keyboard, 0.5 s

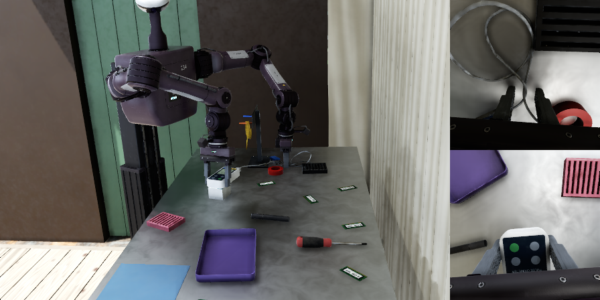R -69 606 1524, -8 98 -16, -88 1 47, 65. L 214 722 1974, -2 100 1, -17 0 -99, 30. Base. Camera 1585, -2 31 95, 100 7 0

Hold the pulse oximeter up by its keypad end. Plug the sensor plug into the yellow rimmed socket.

R> x10 L> w1 x30
